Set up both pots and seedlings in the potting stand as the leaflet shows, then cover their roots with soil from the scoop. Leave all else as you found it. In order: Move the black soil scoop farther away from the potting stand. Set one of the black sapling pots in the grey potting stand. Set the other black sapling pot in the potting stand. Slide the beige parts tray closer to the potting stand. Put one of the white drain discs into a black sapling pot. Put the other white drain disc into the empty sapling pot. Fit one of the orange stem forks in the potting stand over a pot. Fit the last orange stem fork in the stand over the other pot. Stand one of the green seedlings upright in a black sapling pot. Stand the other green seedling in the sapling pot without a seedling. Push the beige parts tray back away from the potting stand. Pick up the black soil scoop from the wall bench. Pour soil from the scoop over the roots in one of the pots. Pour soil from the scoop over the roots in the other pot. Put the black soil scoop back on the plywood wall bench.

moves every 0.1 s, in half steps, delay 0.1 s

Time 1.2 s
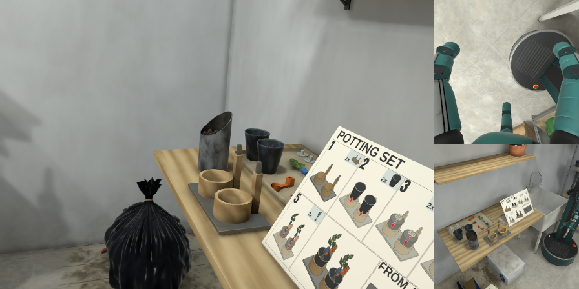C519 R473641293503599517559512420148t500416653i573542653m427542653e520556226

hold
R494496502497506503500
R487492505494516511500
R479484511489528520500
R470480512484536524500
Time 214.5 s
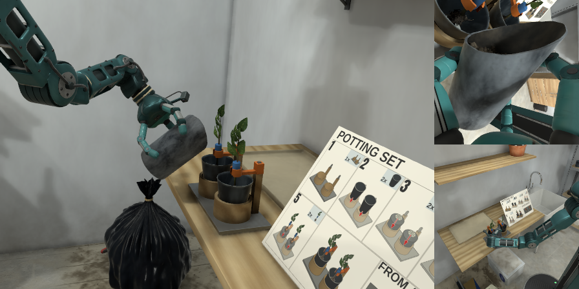C519 R480583490551553432452453426103t500426650i546527653m456526653e419542454

hold
hold
hold
hold
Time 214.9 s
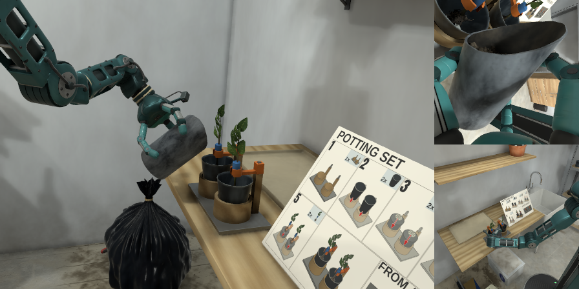C519 R480583490551553432452453426103t500426650i546527653m456526653e419542454

hold
hold
hold
hold
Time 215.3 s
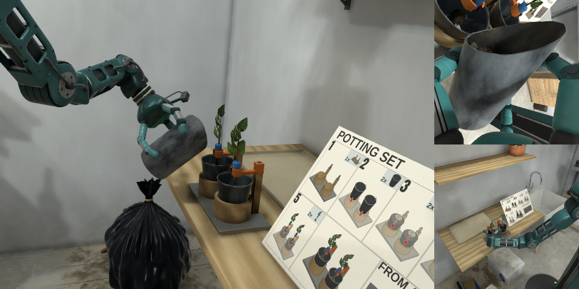C519 R480583490551553432452453426103t500426650i546527653m456526653e419542454

hold
hold
hold
hold
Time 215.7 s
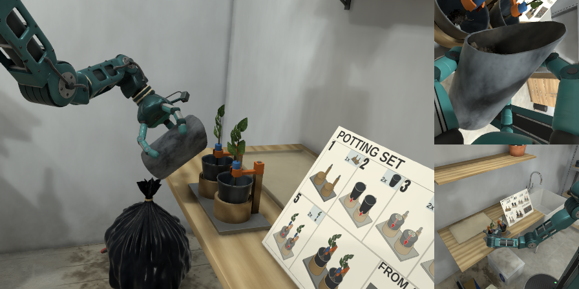C519 R480583490551553432452453426103t500426650i546527653m456526653e419542454

hold
hold
hold
hold
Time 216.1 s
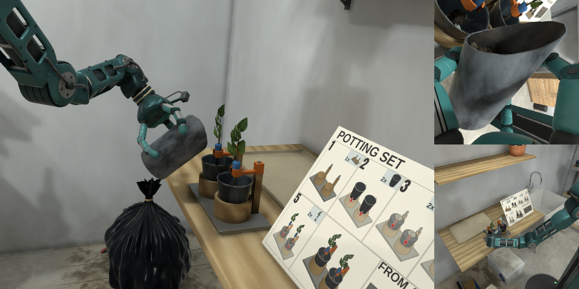C519 R480583490551553432452453426103t500426650i546527653m456526653e419542454

hold
hold
hold
hold
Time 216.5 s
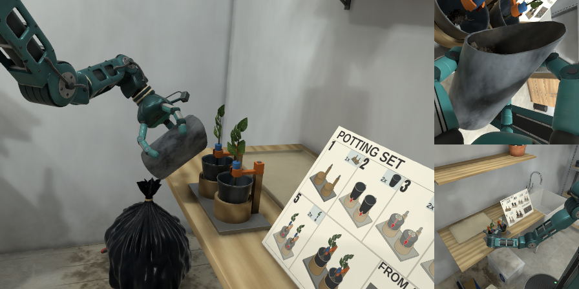C519 R480583490551553432452453426103t500426650i546527653m456526653e419542454

hold
hold
hold
hold
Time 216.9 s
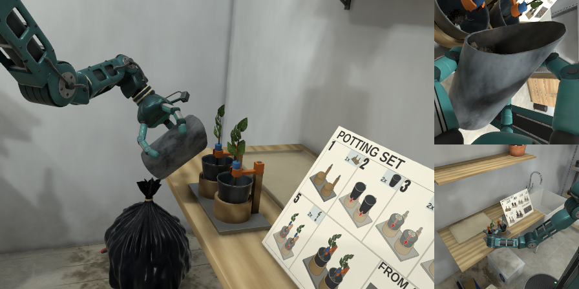C519 R480583490551553432452453426103t500426650i546527653m456526653e419542454

hold
hold
hold
hold
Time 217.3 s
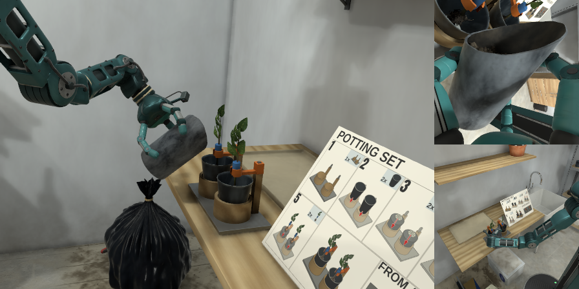C519 R480583490551553432452453426103t500426650i546527653m456526653e419542454

hold
hold
hold
hold
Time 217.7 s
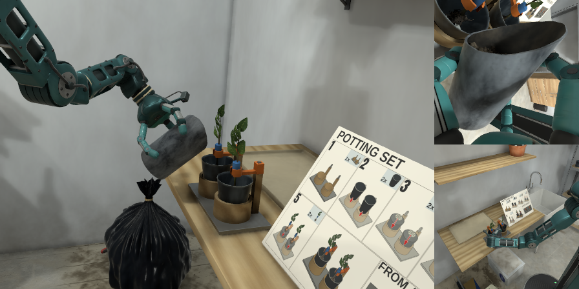C519 R480583490551553432452453426103t500426650i546527653m456526653e419542454

hold
hold
hold
hold
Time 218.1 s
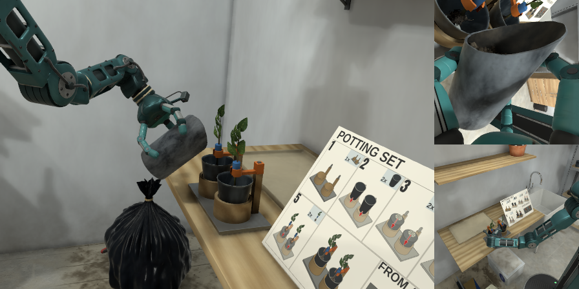C519 R480583490551553432452453426103t500426650i546527653m456526653e419542454

hold
hold
hold
R501492497500500504500
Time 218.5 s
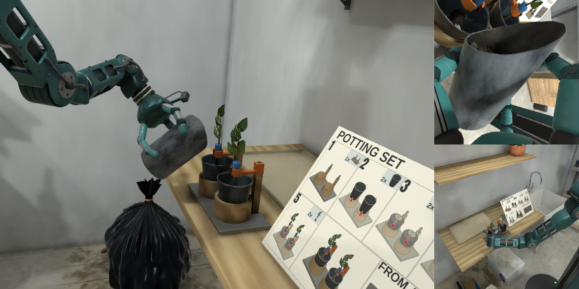C519 R480583490551553432452453426103t500426650i546527653m456526653e419542454

R503488497500500511500
R507490497500502511500
R511494500500502511500
R512496502500500511500
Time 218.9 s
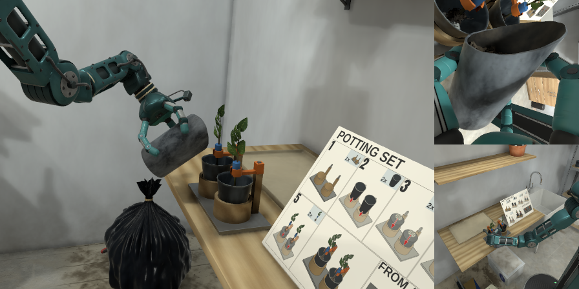C519 R481582490548555432454450427103t500426650i546527653m456526653e421541455

R512494504503500512500
R512494504503500512500
R512494502501500513500
R509494501502500514500
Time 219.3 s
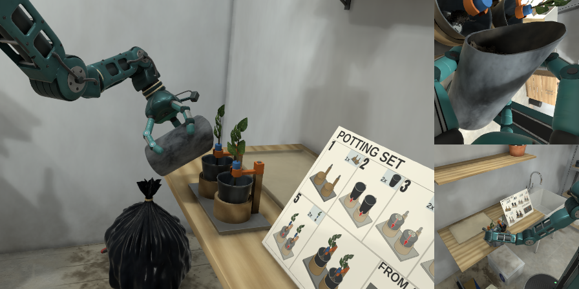C519 R484582490543559432458447427103t500426650i546527653m456526653e424539456

R508494503503500514500
R507494501502500514500
R504492500502500514500
R504492500502500514500
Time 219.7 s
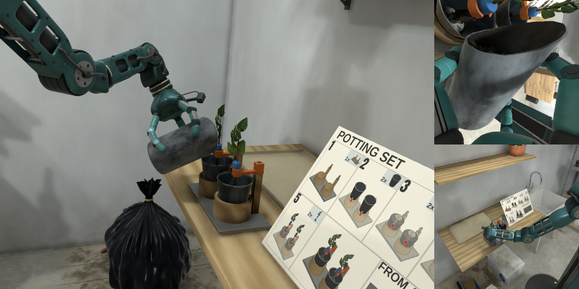C519 R486582491537563432464443427103t500426650i546527653m456526653e428536458

R504492500502500514500
R504492500502500514500
R504492500502500514500
R506492498502500516500
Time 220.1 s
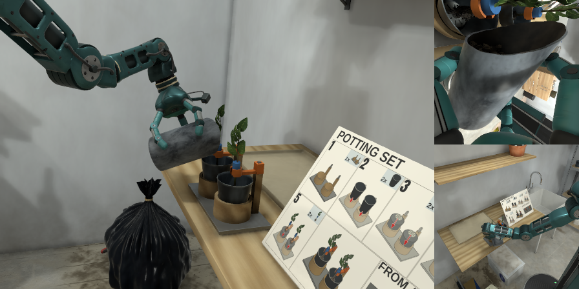C519 R487581491531567433470440426103t500426650i546527653m456526653e432533459

R506492500502500516500
R504492500502500514500
R504492500502502514500
R504492500503500514500
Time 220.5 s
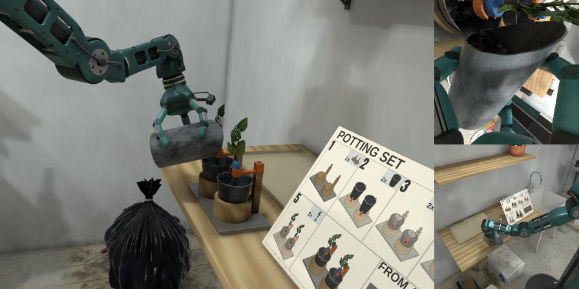C519 R488580491523570433476437426103t500426650i546527653m456526653e436530460

R504492498503500512500
R504494498502500510500
R502494499501500508500
R502494499500500506500
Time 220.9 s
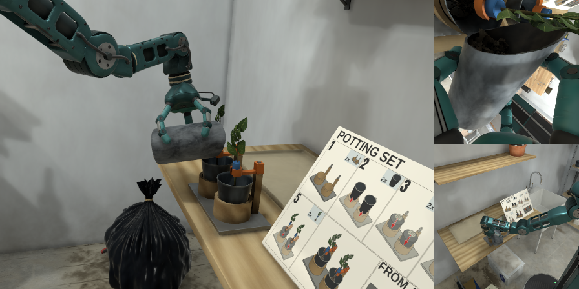C519 R489579491517573433482436425103t500426650i546527653m456526653e439527461

hold
hold
hold
hold
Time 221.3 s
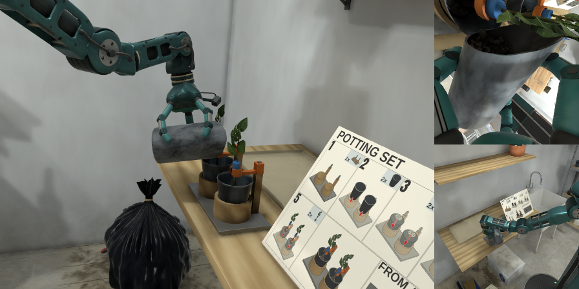C519 R489579491515573433483435426103t500426650i546527653m456526653e440525461

hold
hold
R497496499
hold
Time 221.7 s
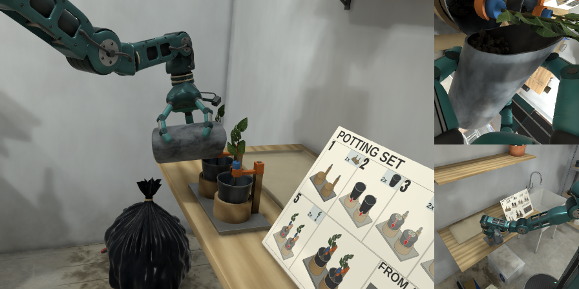C519 R489579490515573433483435426103t500426650i546527653m456526653e440525461

hold
hold
hold
hold
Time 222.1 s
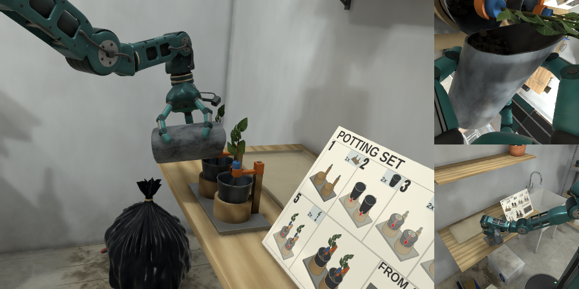C519 R489579490515573433483435426103t500426650i546527653m456526653e440526461

hold
hold
hold
hold
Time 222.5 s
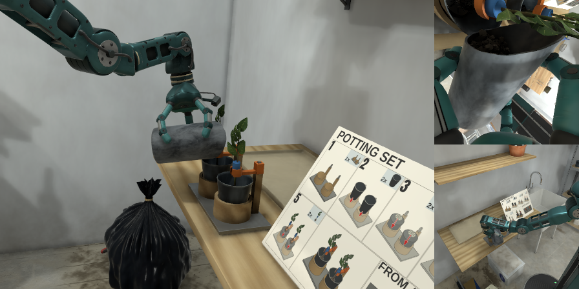C519 R489579490515573433483435426103t500426650i546527653m456526653e440526461

hold
hold
hold
hold
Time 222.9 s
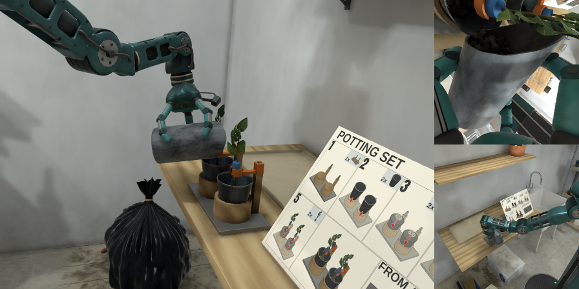C519 R489579490515573433483435426103t500426650i546527653m456526653e440526461

hold
hold
hold
hold
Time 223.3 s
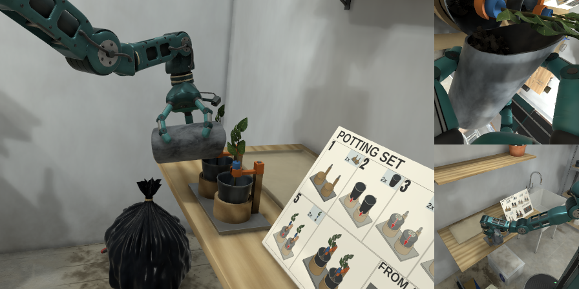C519 R489579490515573433483435426103t500426650i546527653m456526653e440526461

hold
hold
hold
hold
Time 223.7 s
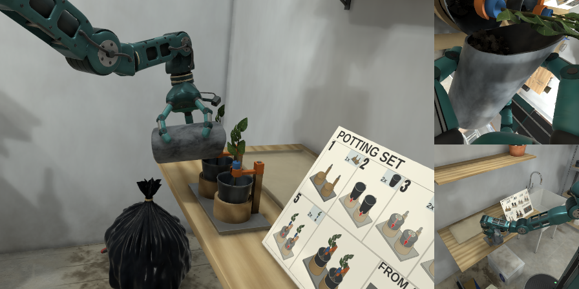C519 R489579490515573433483435426103t500426650i546527653m456526653e440526461

hold
hold
hold
hold
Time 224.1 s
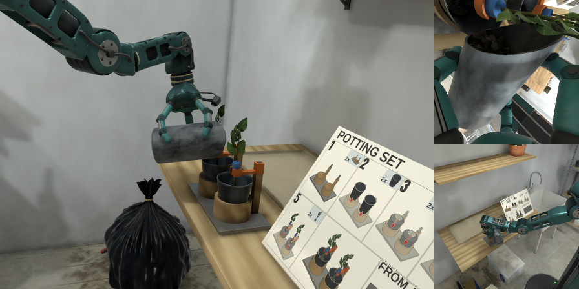C519 R489579490515573433483435426103t500426650i546527653m456526653e440526461

hold
hold
hold
hold
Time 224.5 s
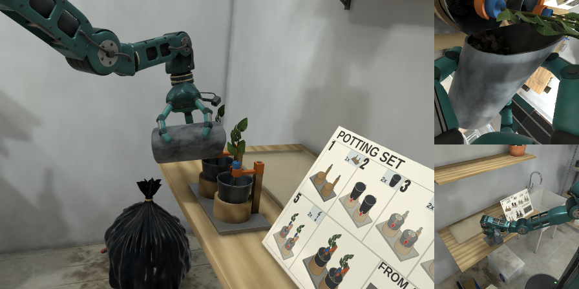C519 R489579490515573433483435426103t500426650i546527653m456526653e440526461

hold
hold
hold
hold
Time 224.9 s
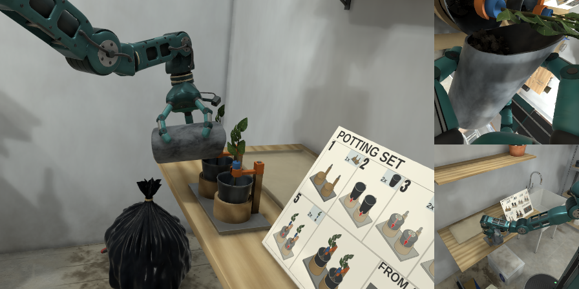C519 R489579490515573433483435426103t500426650i546527653m456526653e440526461

hold
hold
hold
hold
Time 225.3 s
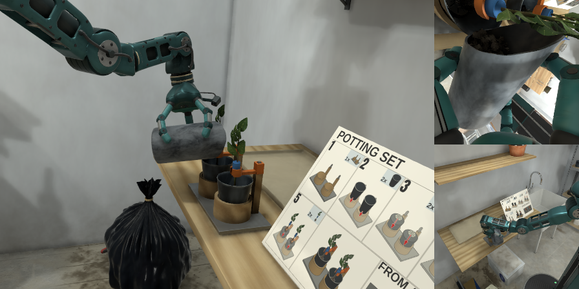C519 R489579490515573433483435426103t500426650i546527653m456526653e440526461

hold
hold
R499496498503498501500
R504496488507486501500
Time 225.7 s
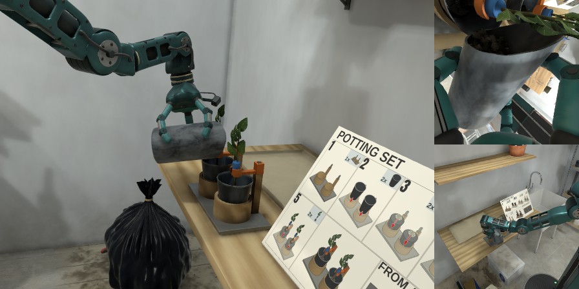C519 R489579490515573433483435426103t500426650i546527653m456526653e440526461

R506498478510476503500
R501498487508492503500
R498496505503518503500
R497494519501530502500
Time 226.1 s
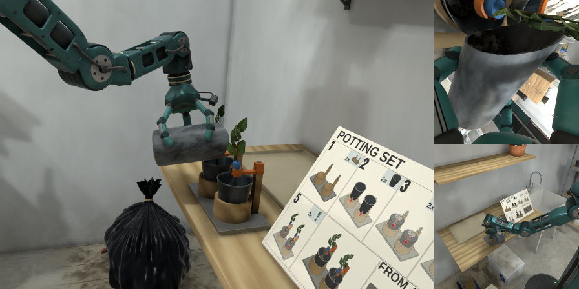C519 R490580488521576439491439421102t500426650i546527653m456526653e438532456

R497496519501528502500
R500496504501506502500
R505496485501480502500
R505496474502468504500
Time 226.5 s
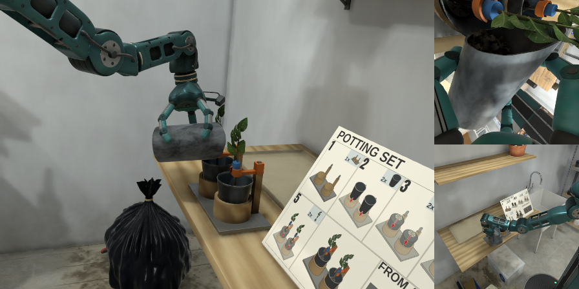C519 R490579491510576436479439424102t500426650i546527653m456526653e441526460

R506494478502470504500
R502494495501494502500
R496496512501520502500
R493496525501530502500
